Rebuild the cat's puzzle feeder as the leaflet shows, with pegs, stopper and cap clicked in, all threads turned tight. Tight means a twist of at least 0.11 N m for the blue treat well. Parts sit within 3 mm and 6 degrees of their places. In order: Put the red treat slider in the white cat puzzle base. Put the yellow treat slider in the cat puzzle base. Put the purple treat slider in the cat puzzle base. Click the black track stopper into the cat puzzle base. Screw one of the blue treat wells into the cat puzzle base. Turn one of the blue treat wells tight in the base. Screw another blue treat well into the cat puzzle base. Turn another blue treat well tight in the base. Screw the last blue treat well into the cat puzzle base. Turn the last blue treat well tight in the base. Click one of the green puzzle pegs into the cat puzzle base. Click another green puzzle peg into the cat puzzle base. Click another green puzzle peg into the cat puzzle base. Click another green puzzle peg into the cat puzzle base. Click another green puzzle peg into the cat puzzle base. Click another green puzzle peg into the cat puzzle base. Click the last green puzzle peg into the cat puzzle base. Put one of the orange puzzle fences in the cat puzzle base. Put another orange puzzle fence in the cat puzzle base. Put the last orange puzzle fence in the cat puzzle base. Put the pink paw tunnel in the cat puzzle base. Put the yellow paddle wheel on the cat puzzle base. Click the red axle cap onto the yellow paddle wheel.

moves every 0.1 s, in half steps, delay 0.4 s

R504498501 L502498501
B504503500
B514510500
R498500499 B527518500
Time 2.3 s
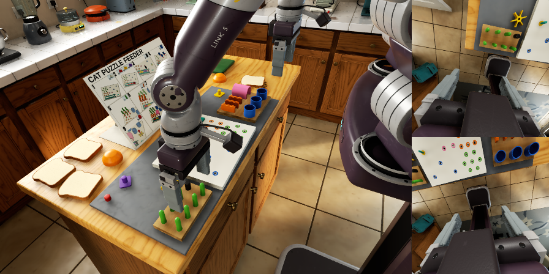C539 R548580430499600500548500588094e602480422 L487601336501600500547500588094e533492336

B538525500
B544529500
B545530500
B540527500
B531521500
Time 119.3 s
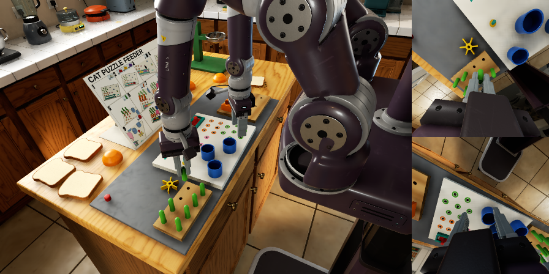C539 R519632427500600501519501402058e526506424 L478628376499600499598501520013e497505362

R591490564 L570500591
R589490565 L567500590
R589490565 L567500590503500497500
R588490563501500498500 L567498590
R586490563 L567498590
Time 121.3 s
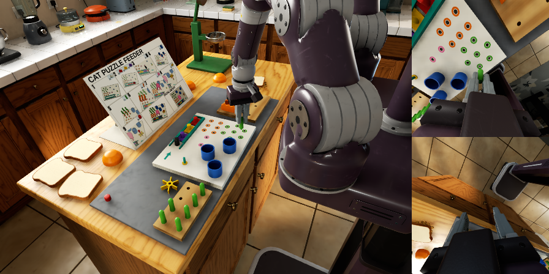C539 R592625480500600500519500402058e591499471 L522632435500600500598500520013e530517397

hold
L501502498
L501512496
L498524492
L498534492
L498538494
L501532496
L501524498
L501520498
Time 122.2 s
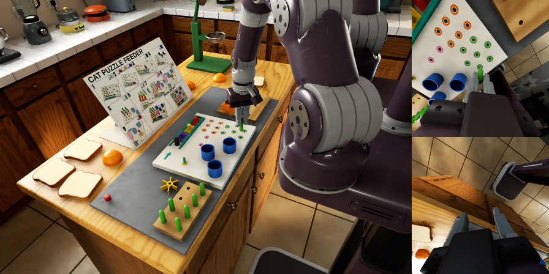C539 R592625480500600500519500402058e591499471 L522635435500600499598500520013e530519398

L501522498
hold
hold
L499504498
L499498498
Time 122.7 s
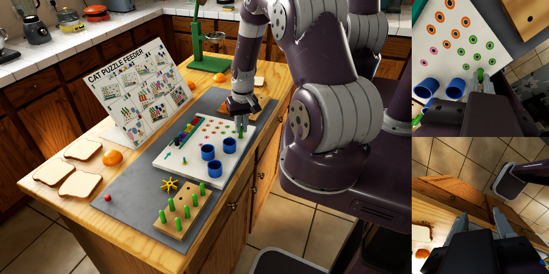C539 R592625480500600500519500402058e591499471 L522642434500600500598500520013e529524401

L501496498
hold
hold
hold
L501496498500500500514
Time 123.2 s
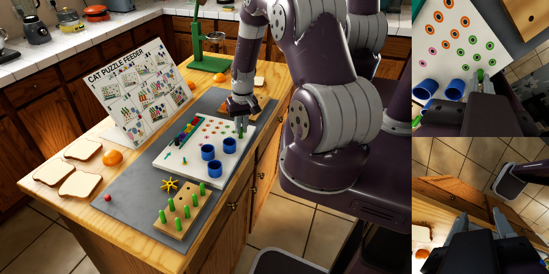C539 R592625480500600500519500402058e591499471 L522643435500600499598500520013e529525401

hold
hold
hold
L499492496
L499480496
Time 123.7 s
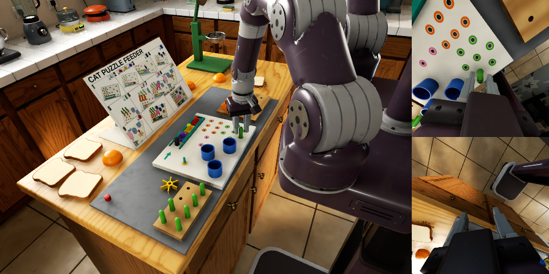C539 R592625480500600500519500402058e591499471 L522642435500600500598500520027e529524401

L495464489
L487446477
L474450456
L456472432
L445490416
L439498412
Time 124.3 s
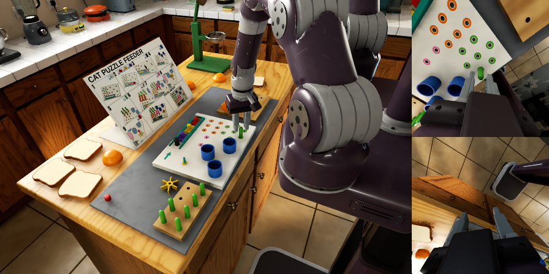C539 R592625480500600500519500402058e591499471 L521638434500600500598500520027e529521399

L439500412
L441500411
L441498411
L441498411
L441500409
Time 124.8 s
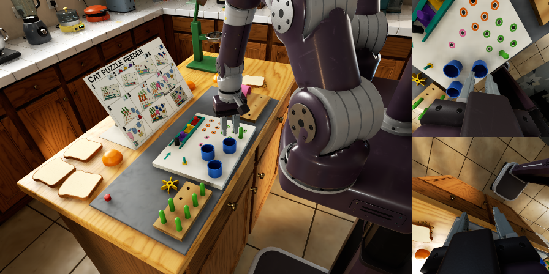C539 R592625480500600500519500402058e591499471 L509631417500600500598500520027e520511389

L441500409
L441500409
L441500411
L441500411
L441498409
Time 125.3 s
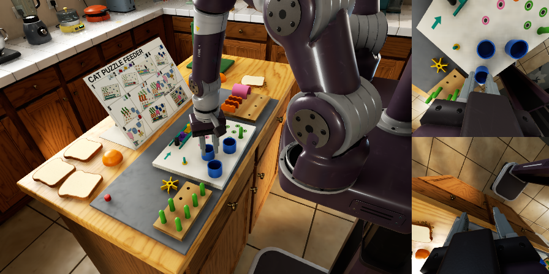C539 R592625480500600500519500402058e592499471 L493631394501600500598499520027e507508376

L444502413
L449510422
L463516440
L480520469
L494518487
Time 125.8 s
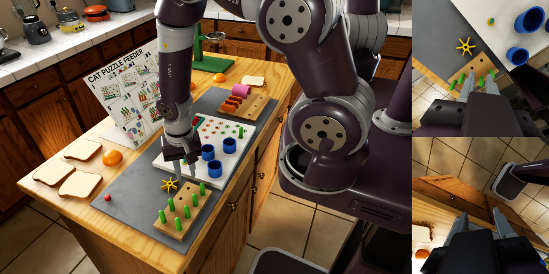C539 R592625480500600500519500402058e592499471 L477631372501600501598499520027e495507360

L499510496499500502500
hold
L501500498
hold
hold
